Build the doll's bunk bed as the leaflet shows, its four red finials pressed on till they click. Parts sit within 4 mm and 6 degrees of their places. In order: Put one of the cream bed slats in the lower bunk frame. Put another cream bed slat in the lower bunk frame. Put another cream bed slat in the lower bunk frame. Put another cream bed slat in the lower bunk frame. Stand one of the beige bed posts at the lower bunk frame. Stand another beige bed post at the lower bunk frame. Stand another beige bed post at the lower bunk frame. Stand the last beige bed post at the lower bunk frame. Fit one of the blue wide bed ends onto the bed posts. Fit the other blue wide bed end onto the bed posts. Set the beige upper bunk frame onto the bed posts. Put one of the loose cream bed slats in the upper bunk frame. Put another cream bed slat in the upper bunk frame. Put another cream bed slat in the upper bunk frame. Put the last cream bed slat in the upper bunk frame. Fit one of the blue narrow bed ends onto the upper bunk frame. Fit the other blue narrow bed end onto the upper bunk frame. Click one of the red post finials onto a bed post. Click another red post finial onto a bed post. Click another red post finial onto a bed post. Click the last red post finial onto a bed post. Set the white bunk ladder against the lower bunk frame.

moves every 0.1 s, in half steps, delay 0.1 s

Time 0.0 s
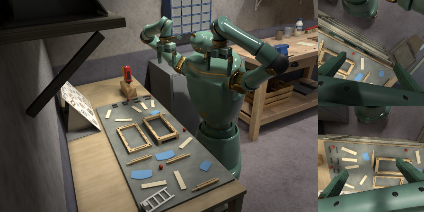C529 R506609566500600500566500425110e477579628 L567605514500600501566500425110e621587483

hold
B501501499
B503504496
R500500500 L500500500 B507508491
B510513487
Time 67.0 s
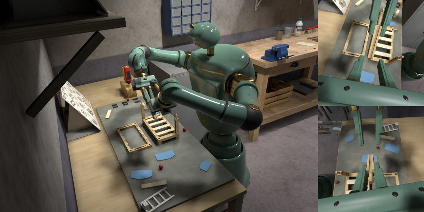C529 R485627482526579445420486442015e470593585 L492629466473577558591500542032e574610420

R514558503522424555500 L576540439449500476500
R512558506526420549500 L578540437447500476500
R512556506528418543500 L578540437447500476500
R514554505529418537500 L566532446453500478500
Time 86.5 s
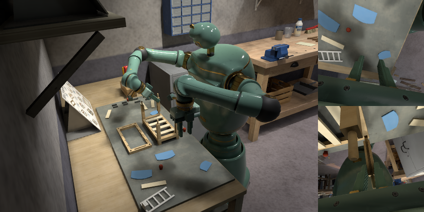C529 R491654545563572529459500591015e466600600 L519643443500600500591500542032e586602419

R500500500500500500500
hold
hold
hold
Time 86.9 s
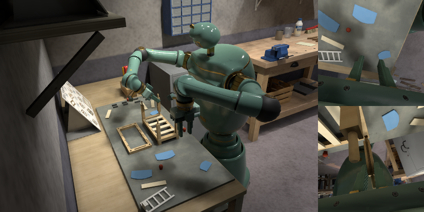C529 R491654545563572529459500591015e466600600 L519643443500600500591500542032e586602419

hold
R502498502
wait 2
R500500502
R502504502
R504506502
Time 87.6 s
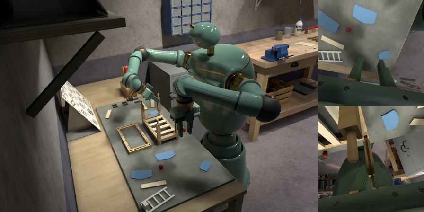C529 R491654545563572529459500591015e466600600 L519643443500600500591500542032e586602419

R502508502
R502510500498500502500
R502512500
R500510502500500500500
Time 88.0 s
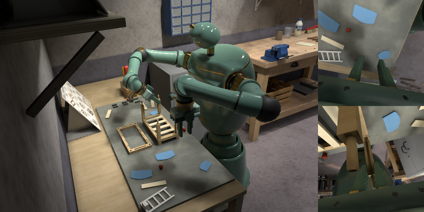C529 R491656545563572528459500591015e466601600 L519643443500600500591500542032e586602419

R500512502
R500510500
R502510500e500500496
R502510502e500500496
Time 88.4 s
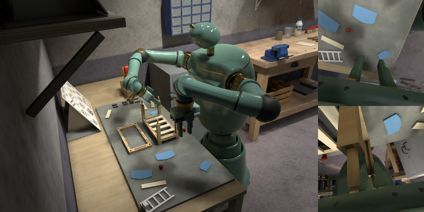C529 R491659545563572528459500591015e465603600 L519643443500600500591500542032e586602419

hold
hold
hold
R500500500
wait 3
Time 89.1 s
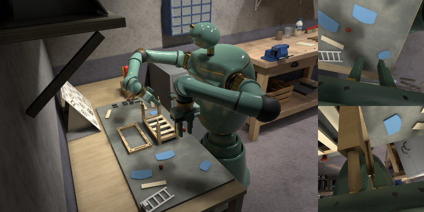C529 R491659545563572529459500591015e466602600 L519643443500600500591500542032e586602419

R500500500500500500500
hold
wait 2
R502500502500500500515 L500500500500500500540
L500500500500500500540
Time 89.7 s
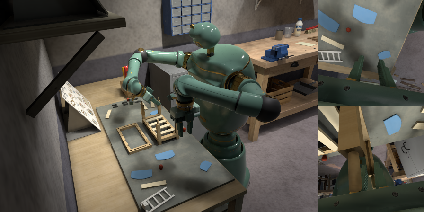C529 R491659545564572529459500591015e466602600 L519643443500600500591500542032e586602419

L500500502500500500540
R500498500 L502498502500500500540
L502498500500500500534
hold
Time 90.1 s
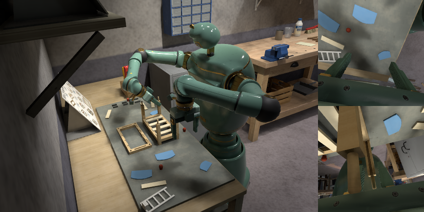C529 R491659545564571529459500591030e466602600 L519643443500600500591500542104e586602419

R500496500 L496502500
R496486500498500502500 L482512497500504500500
R492472498 L460526493500510500500
R488448496496500508500 L432546489500516500500
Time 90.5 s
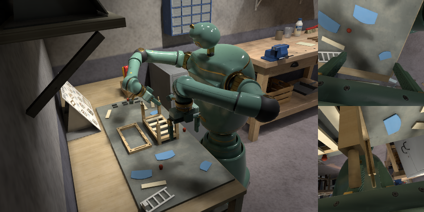C529 R491658545563572529459500591030e466602600 L517644443500600500591500541108e584602419

R484430501493500516500 L411560483500522500500
R475432519487500527500 L403566482500524502500
R462448541485500535500 L401566482500524502500
R444472568483500537500 L399566482500524502500
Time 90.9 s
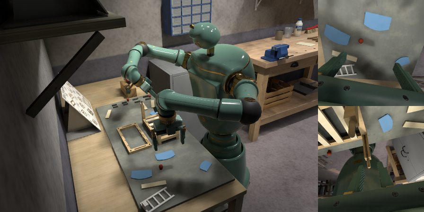C529 R486645546554581524459500591030e468592605 L500657439501600500596499527108e569605422

R433494587483500537500 L399566482500524502500
R427502593485500537500 L405566484498522502500
R425502595485500537500 L417562485498520502500
R427500595485498539500 L446546488498514502500
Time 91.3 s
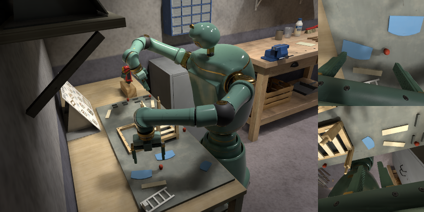C529 R472642563529595512459501591030e473587628 L478671435501600501600499510108e549612431

R433500587485498535500 L472528495500506504500
R448500566489500526500 L490514498500502504500
R466502545495500518500
R483500521498500510500 L500500498
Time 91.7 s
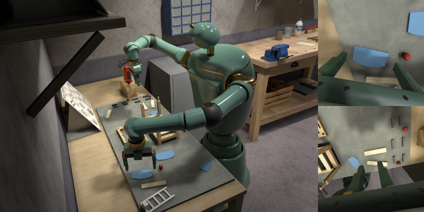C529 R458642582504600501459501591030e482592649 L470679433500600501600500503108e542616436

R496500506 L500498498
hold
hold
L502512500
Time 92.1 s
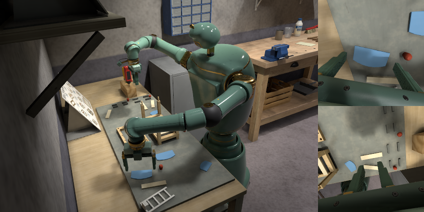C529 R456642584500600500459500591030e484593652 L470679433500600500600500503108e542616436

L502526500500498500500
L502530498
L502528500
L500520500
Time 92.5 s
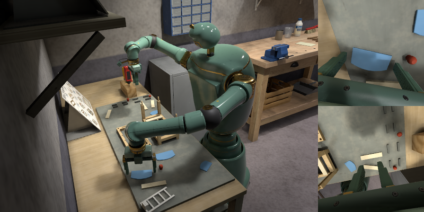C529 R456642584500600500459500591030e483593651 L470684433500600501600500504108e541619436

L500510500
L502504502
hold
hold
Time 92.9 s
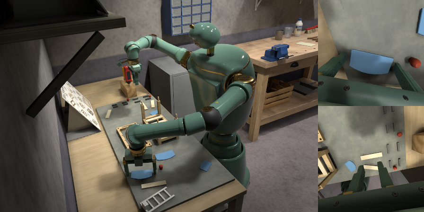C529 R456642584500600500459500591030e483593651 L470687433500600500600500504108e541620437

R500498500500500500497 L500500500500500500460
L500500500500500500460
L502500500500500500460
L502500500500500500490
L502494500500500500490
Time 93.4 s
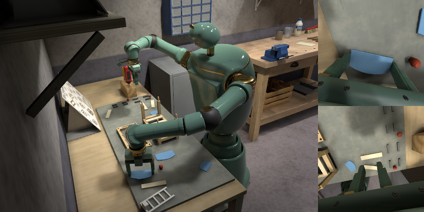C529 R455642584500600500459500591027e483593651 L470687433500600500600500504091e541620437

L502484500500500500490
L502462506500506502500
L505438516502518506500
L507418530506536512500
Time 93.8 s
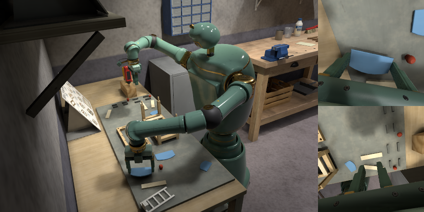C529 R455642584500600500459500591027e483593651 L470681434499600501600501500091e542618436

L512408544509552516500
L512402552509560520500
L512398556507564524500
R508496490498498496500 L514396558505566526500
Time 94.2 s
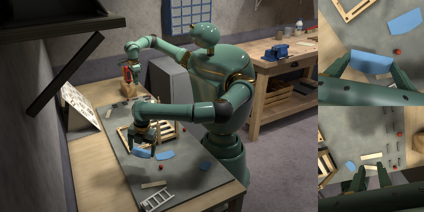C529 R455642584500600500459500591027e483593651 L472661443487599509591515461091e550609431

R517488471494492492500 L514396556501564526500
R526478443487486484500e485486471 L514404560499564528500
R539468413479480475500e476482453 L519416569497564530500
R548460394473476471500 L523442579495562532500
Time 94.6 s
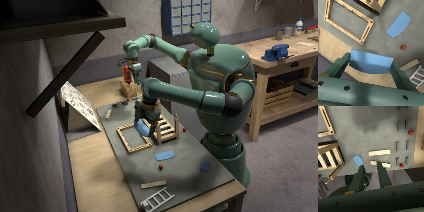C529 R460639575510599493452510587027e481591648 L475639457473595518557531424091e557602427

R552456388469474471500 L528468595493562534500
R554456386467474471500 L532486607491560534500
R552454386467474473500 L532494611489558536500
R550454388465476473500 L534496611487558538500
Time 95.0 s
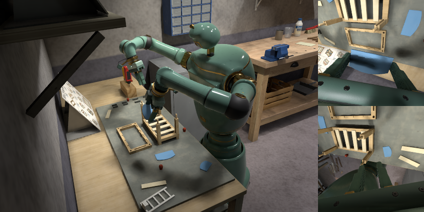C529 R471629550534591477442540571027e475590634 L481633478460588527508533406091e562602425

R552454386461478473500e475514433 L534496613485556541500
R550462394463480477500 L534496613483554541500
R547474410469484483500 L534496613481552541500
R538490435478492489500 L530496595483544537500
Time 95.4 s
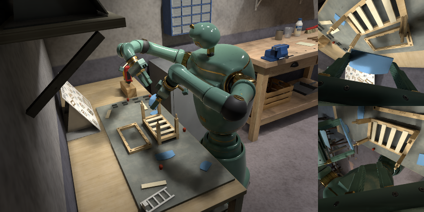C529 R482621527554576463441565548027e469593619 L489633502448578536461516409091e561604425

R527506465488498492500 L523496569489532528500
R515510485 L514496544493520516500
hold
R502500500 L502500504500502502500
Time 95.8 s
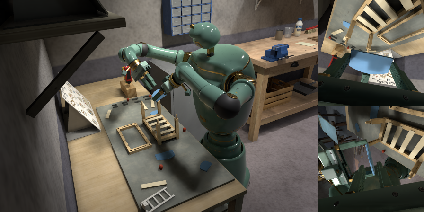C529 R487621520558570459443571541027e467596613 L493632515443571541442500419091e555603428

hold
R502498500
hold
R502500500
R510508496500500502500
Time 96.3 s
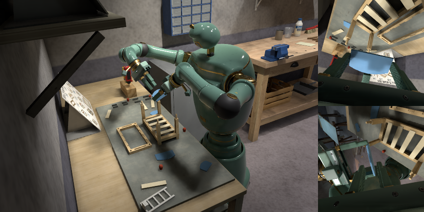C529 R487621520558570459443571541027e467597613 L493632515443571541442500419091e555603428

R518516491
R520520489500500502500
R520520489
R514516491
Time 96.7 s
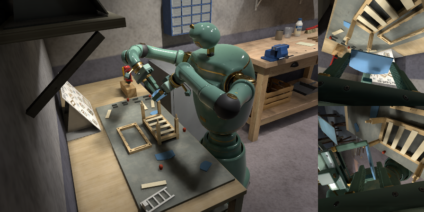C529 R490625518557571459442570541027e467598612 L493632515443571541442500419091e555603428

R508510494
R504504498
hold
hold
R502498500500500500473
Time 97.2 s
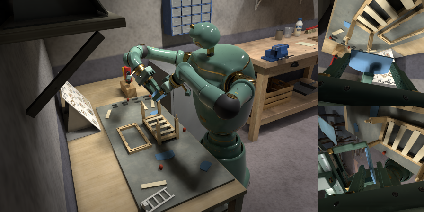C529 R492627517557571459442570541027e466599611 L493632515443571541442500419091e555603428

hold
hold
hold
hold
hold
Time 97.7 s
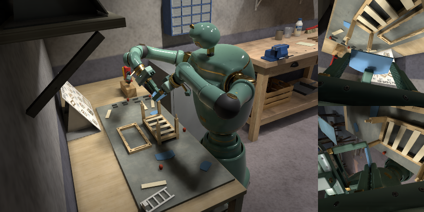C529 R492627517557571459442570541004e466599611 L493632515443571541442500419091e555603428

L500498502500500500517
hold
hold
L502500500
R498496504 L506494496
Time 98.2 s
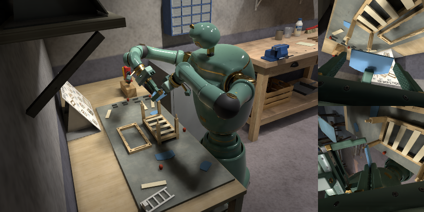C529 R492627517557571459442570541004e466599611 L493632515443571541442500419108e555603428

R492488508 L512486492
R485488517508504506500 L521478481502496496500
R479498529521510513500 L533472465504490490500
R479516537531518521500 L538482443507478478500
